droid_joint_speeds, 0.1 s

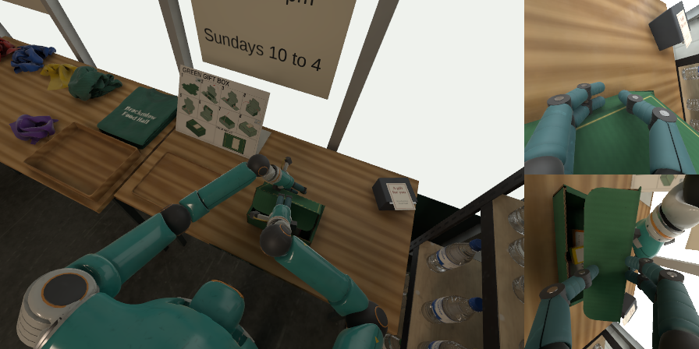R joints 58 27 -45 122 23 -102 59, 481 -20 182, 68 15 -71, 70 16 70, 37, tips 0 -27 146, 12 27 147, -12 27 147. L joints 61 14 -25 64 53 -67 114, 629 -33 84, 34 -57 -75, -24 -82 51, 18, tips 0 18 146, 12 -18 147, -12 -17 146. Torso joints 483. Base. Camera 128 -106 904, 51 23 -83, 44 -90 2

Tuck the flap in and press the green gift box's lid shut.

[-0.08, 0.02, -0.04, -0.21, -0.07, 0.27, -0.08, 0.70, 0.000, 0.000, 0.000, 0.000, 0.000, 0.000, 0.000, 0.000, 0.000, 0.04, -0.02, 0.01, -0.09, 0.02, 0.02, -0.04, 0.85, 0.000, 0.000, 0.000, 0.000, 0.000, 0.000, 0.000, 0.000, 0.000, -0.001, 0.000, 0.000, 0.00]
